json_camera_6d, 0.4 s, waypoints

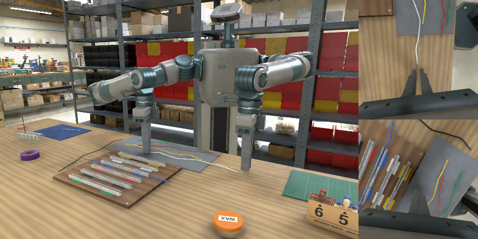R -119 109 921, 1 97 26, 19 -25 95, 0. L 202 138 757, 1 97 25, 43 -23 87, 13. Camera 350, -1 -97 -25
{"right": {"position": [-0.119, 0.109, 0.921], "rotation": [-0.982, -0.039, 0.184, 0.188, -0.253, 0.949], "gripper": 0.000}, "left": {"position": [0.202, 0.138, 0.757], "rotation": [-0.905, -0.095, 0.415, 0.426, -0.233, 0.874], "gripper": 0.013}}

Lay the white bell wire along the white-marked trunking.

{"right": {"position": [-0.117, 0.110, 0.920], "rotation": [-0.981, -0.038, 0.189, 0.193, -0.251, 0.949], "gripper": 0.001}, "left": {"position": [0.177, 0.144, 0.773], "rotation": [-0.884, -0.106, 0.455, 0.467, -0.228, 0.854], "gripper": 0.013}}
